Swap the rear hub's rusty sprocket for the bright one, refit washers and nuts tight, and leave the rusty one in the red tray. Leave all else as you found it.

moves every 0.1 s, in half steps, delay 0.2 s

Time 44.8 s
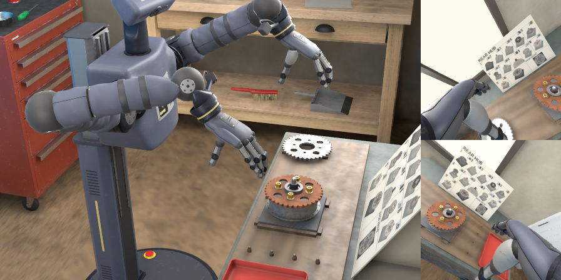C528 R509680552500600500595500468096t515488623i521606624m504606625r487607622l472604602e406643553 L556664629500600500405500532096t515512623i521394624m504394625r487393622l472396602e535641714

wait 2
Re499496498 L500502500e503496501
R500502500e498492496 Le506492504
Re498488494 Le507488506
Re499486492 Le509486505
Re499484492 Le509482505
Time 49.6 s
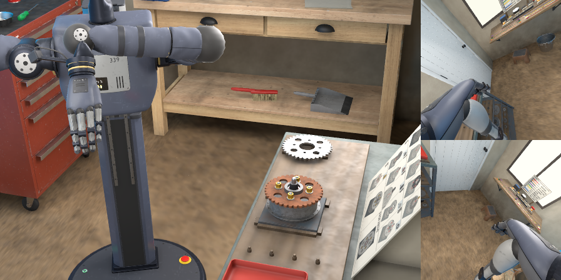C528 R327679575500600500510500400096t515488623i521606624m504606625r487607622l472604602e283633668 L417664563500600500490500600096t515512623i521394624m504394625r487393622l472396602e491630613

R502500499 B498500489
R504500498 L504500500 B501500495
B509500498
B519500496
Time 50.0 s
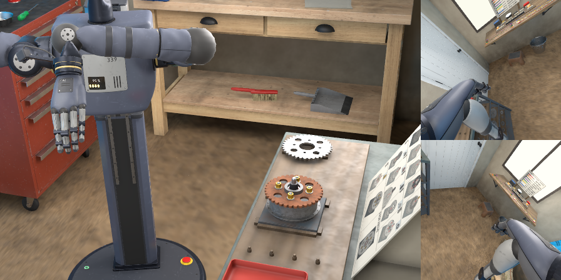C528 R323679580500600500506500400096t515488623i521606624m504606625r487607622l472604602e282633674 L412663564500600500495500600096t515512623i521394624m504394625r487393622l472396602e487630611

B530500493
B540500491
B549500489
B556499487
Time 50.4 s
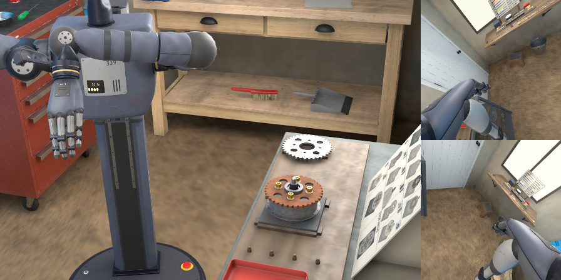C528 R322679569500600500504500400096t515488623i521606624m504606625r487607622l472604602e282633664 L411663553500600500496500600096t515512623i521394624m504394625r487393622l472396602e487630598

B562499486
B565499487
R498502496 B566499487
B565499486
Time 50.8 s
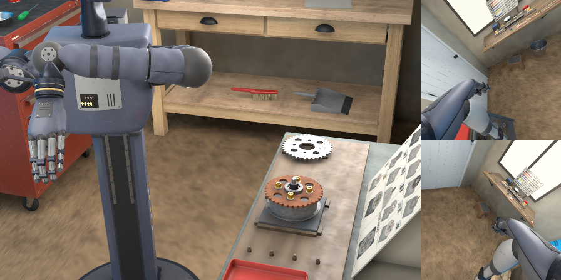C528 R317679543500600500500500400096t515488623i521606624m504606625r487607622l472604602e281632643 L405664523500600500500500600096t515512623i521394624m504394625r487393622l472396602e484630569

B563499488
B558499489
B551500490
B543500492
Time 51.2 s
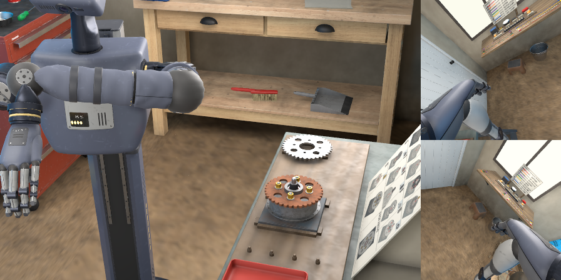C528 R312680520500600500496500400096t515488623i521606624m504606625r487607622l472604602e280632621 L399664496500600500504500600096t515512623i521394624m504394625r487393622l472396602e479630539

B534500493
B523500494
B512500497
B503500502
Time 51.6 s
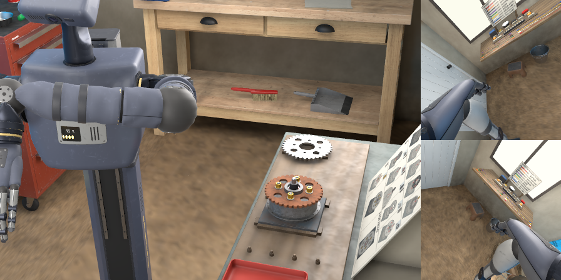C528 R309680509500600500494500400096t515488623i521606624m504606625r487607622l472604602e279632609 L396664483500600501506499600096t515512623i521394624m504394625r487393622l472396602e477630523

B499500509
L502498504 B499500518
B499500527
R504502494 L504502494 B499500536
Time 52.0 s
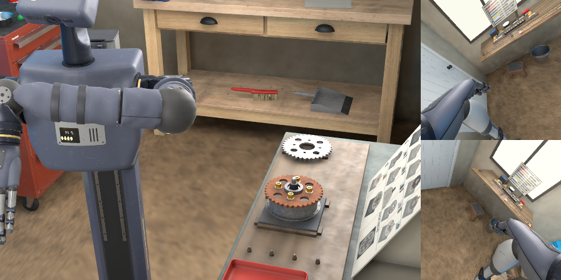C528 R311679507500600500496500400096t515488623i521606624m504606625r487607622l472604602e279633605 L399663484500600500504500600096t515512623i521394624m504394625r487393622l472396602e479630523

B499500543
B499500549
B499500555
L503500501 B499500562
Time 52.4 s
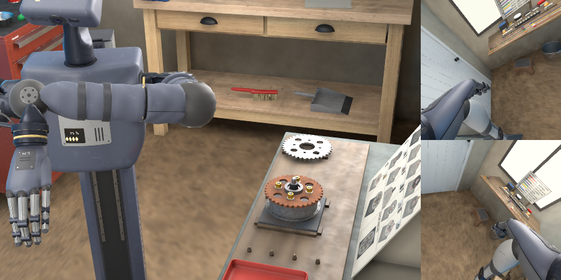C528 R327680495500600500509500400096t515488623i521606624m504606625r487607622l472604602e283632589 L416664483500600500491500600096t515512623i521394624m504394625r487393622l472396602e490630532

R502500499 B498500567
R504500498 B498500572
B498500575
B498500579
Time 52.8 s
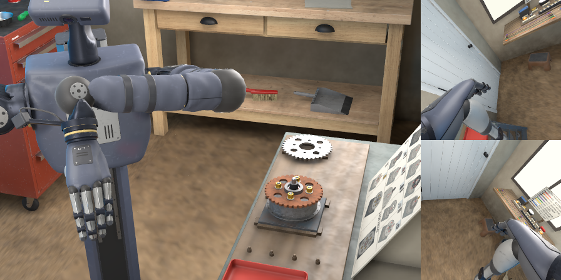C528 R358680479500600500531500405096t515488623i521606624m504606625r487607622l472604602e292632563 L447664487500600500469500595096t515512623i521394624m504394625r487393622l472396602e507630550

L501498502 B498500581
B498500582
B498500582
B498500582
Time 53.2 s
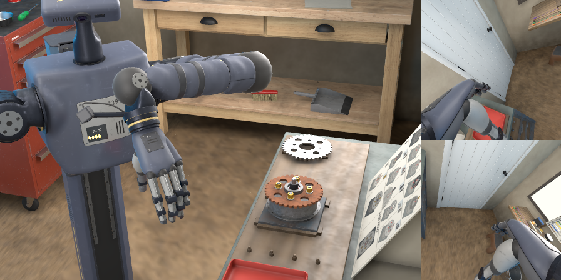C528 R389680471500600500551500414096t515488623i521606624m504606625r487607622l472604602e309632536 L475664498500600500449500586096t515512623i521394624m504394625r487393622l472396602e521630575

B498500581
B498500579
B498500576
B498500572
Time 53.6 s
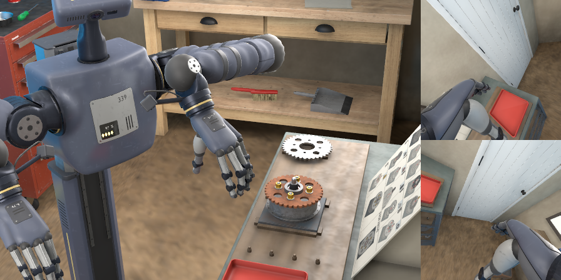C528 R430680470500600500572500431096t515488623i521606624m504606625r487607622l472604602e333632513 L506664520500600500428500569096t515512623i521394624m504394625r487393622l472396602e529630603

B498500567
B498500561
B499500554
B499500548
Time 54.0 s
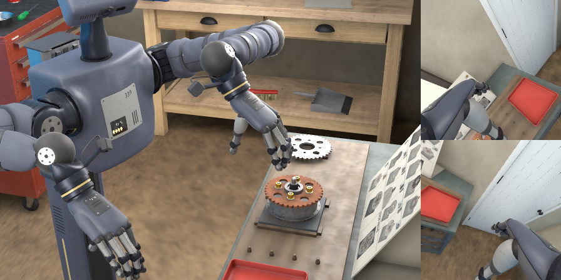C528 R457680476500600500583500445096t515488623i521606624m504606625r487607622l472604602e356632500 L522664538500600500417500556096t515512623i521394624m504394625r487393622l472396602e530630627

R497500499 L499500498 B499500540
B499500533
L497500499 B499500525
L497500499 B499500516
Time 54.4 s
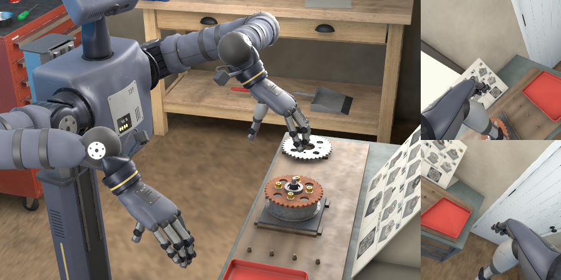C528 R476680483500600500590500456096t515488623i521606624m504606625r487607622l472604602e372632493 L532664554500600500410500544096t515512623i521394624m504394625r487393622l472396602e528630642

R497498499 L497500497 B500500507
hold
hold
hold
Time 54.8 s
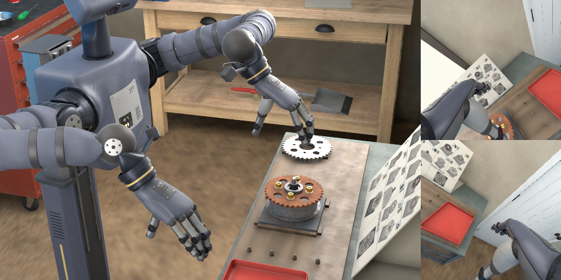C528 R478679485500600500591500458096t515488623i521606624m504606625r487607622l472604602e375632492 L533664556500600500409500542096t515512623i521394624m504394625r487393622l472396602e527630645

hold
hold
Lm500503500
Li498500500m500520498r500513502l500503502
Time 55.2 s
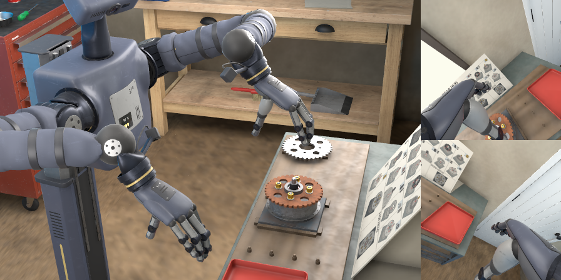C528 R478679484500600500591500458096t515488623i521606624m504606625r487607622l472604602e375632492 L533664556500600500409500542096t515512623i521394624m504394625r487393622l472396602e527630645

Li496500500m500547483r500540494l502524507
Li495500500m502556459r502561468l506556494
Lm502540454r503552450l507561465
Li498500500m502516467r502525452l504539454
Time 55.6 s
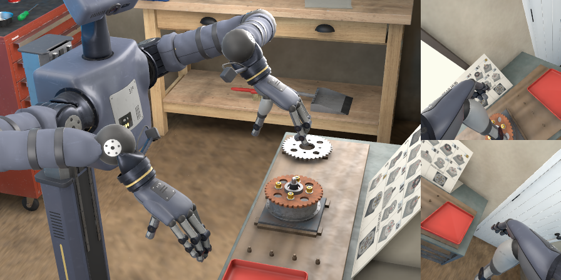C528 R478679484500600500591500458096t515488623i521606624m504606625r487607622l472604602e375632492 L533664556500600500409500542075t515512623i517395624m505449597r488447604l476438605e527630645

Lr501505474l502510464
Lm500500496l500499488
Lt500499500i500502500r500500498l501499495
L502502504500502500500t500490501i500510501r500500499
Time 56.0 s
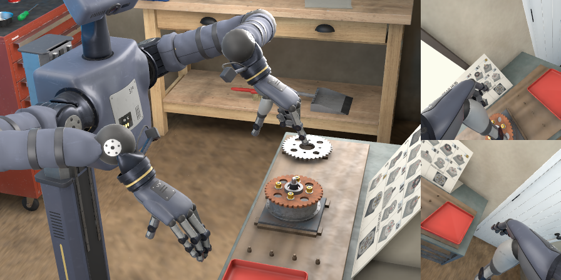C528 R478679484500600500591500458096t515488623i521606624m504606625r487607622l472604602e375632492 L533664556500600500409500542072t515512623i516395624m506456575r490460567l478461562e527630645

L504506509500506500500t500487501i500512501
L508514518500516500500t500485501i500515501
L512522528500524500500t500487500i500514500
L513526536500532500500t500487500i500513500
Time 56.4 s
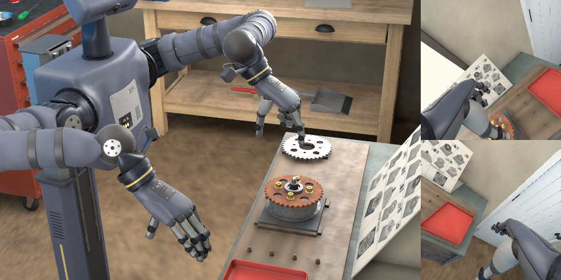C528 R478679484500600500591500458096t515488623i521606624m504606625r487607622l472604602e375632492 L534666558500600500413500549049t515498624i516410625m506456575r490460566l479461560e528631648

L515528539500538500500t500487500i500512500
L516530539500542500500t500488500i500512500
L516530537500544500500t500490500i500512500
L515528535501544502500t500491500i500511500
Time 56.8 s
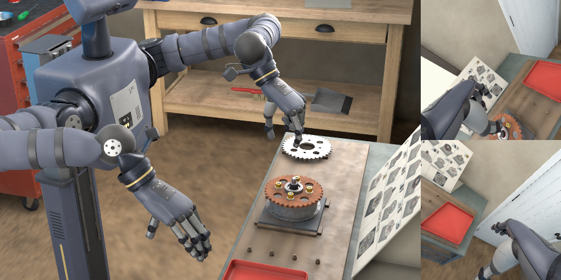C528 R478679484500600500591500458096t515488623i521606624m504606625r487607622l472604602e375633492 L537671566501600500428500569029t515484624i516424625m506456575r490460566l479461560e533639661

L512526534499544503500t499491500i499504500e505532559
L511526532498544501500t500492500i499504500
L511526532500544500500t501494498i501509498m500500499r500500499l500500499
L513526531500544500500t501500500i500501500r500499500
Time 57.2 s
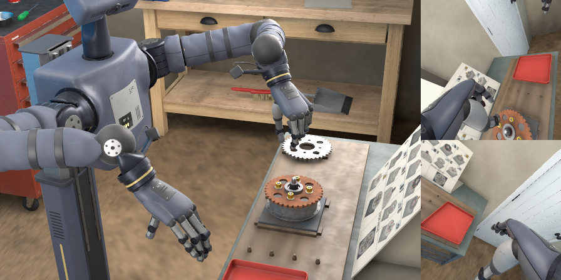C528 R478679484500600500591500458096t515488623i521606624m504606625r487607622l472604602e375633492 L540677573500600500455500589014t515473624i515433625m506456575r490460566l479461560e534646674

L514526529500544500500t501492498i501508498r500500499
L512526529500544500500t499503501i499497501r500500501
L512528529500544500500t500496499i500504499r500500499
L512528529500544500500t499503501i499496501m500500501r500500501
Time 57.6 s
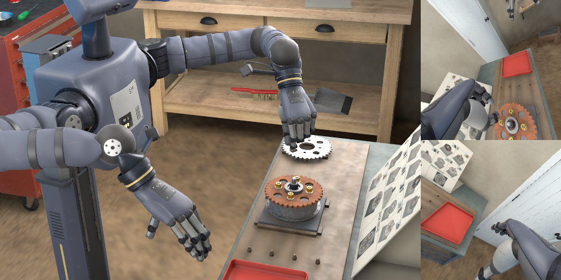C528 R478679484500600500591500458096t515488623i521606624m504606625r487607622l472604602e375633492 L543684580500600500491500600007t515469624i516439625m506456574r490460566l479461559e534654681

L512528529500544500500
L513530531500544500500
L511534532500544500500
L511536530500544500500e499518503
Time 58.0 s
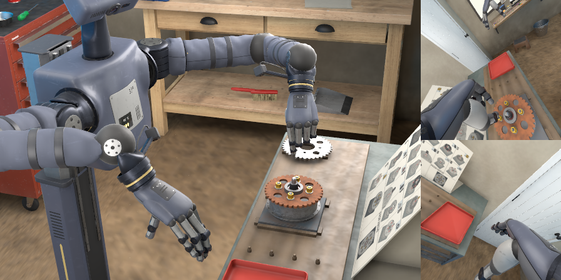C528 R478679484500600500591500458096t515488623i521606624m504606625r487607622l472604602e375633492 L545689586500600500519500598010t515471624i515436625m506456575r490460566l479461559e534660683

L512538528502544499500
L510540524502540499500
L507540517500534500500
L505532511500524500500
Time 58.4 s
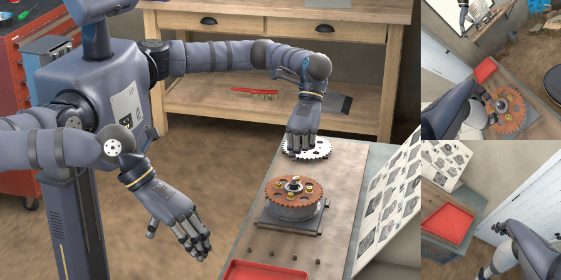C528 R478679484500600500591500458096t515488623i521606624m504606625r487607622l472604602e375633492 L548698592500600500549500587010t515471624i515436625m506456575r490460566l479461559e533665683

L502522506500514500500
L499512503
hold
L500500500
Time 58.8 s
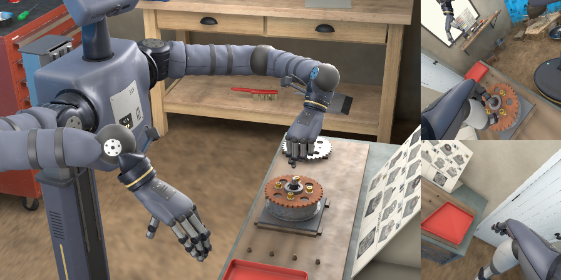C528 R478679484500600500591500458096t515488623i521606624m504606625r487607622l472604602e375633492 L548703594500600499560500580010t515471624i515436625m506456575r490460566l479461559e533668681

hold
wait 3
L500500500500502500500
hold
hold
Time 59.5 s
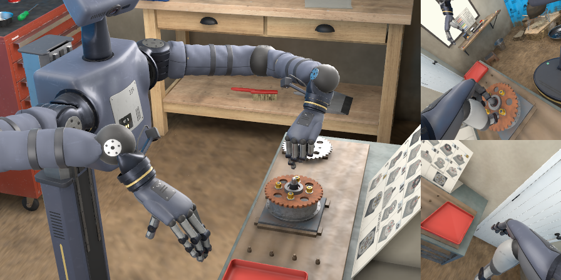C528 R478679484500600500591500458096t515488623i521606624m504606625r487607622l472604602e375633492 L548703594500600500560500580010t515471624i515436625m506456575r490460566l479461559e533668681

L500502500
L503506501
L503512501
L501516502500506500500
L501518502502544499500
